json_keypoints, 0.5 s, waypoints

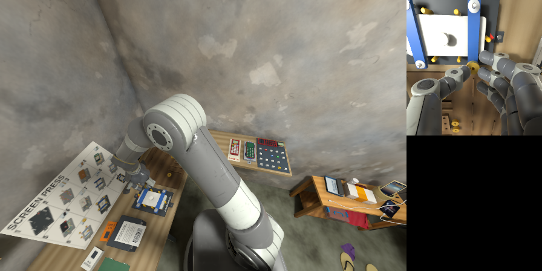R 343 465 82, 1 4 -100, 30 95 4, 11, tips 0 -18 176, 30 16 178, 0 16 178, -30 16 178. Base. Camera 19 153 831, 67 -3 -74, -5 -100 0
{"arm": {"points": [342.1, 460.5, 202.4, 338.8, 450.0, 81.9, 348.0, 479.6, 83.0], "thumb": [0.0, -18.2, 175.7], "index": [30.3, 16.3, 177.9], "middle": [0.0, 16.2, 177.9], "ring": [-30.3, 16.1, 177.9]}, "base": [0.0, 0.0, 0.000]}

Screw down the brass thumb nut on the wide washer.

{"arm": {"points": [344.2, 461.0, 202.2, 352.5, 453.0, 81.7, 330.4, 475.8, 82.8], "thumb": [0.0, -18.4, 175.9], "index": [30.3, 15.8, 177.9], "middle": [0.0, 16.0, 177.8], "ring": [-30.3, 15.6, 178.1]}, "base": [0.0, 0.1, 0.000]}
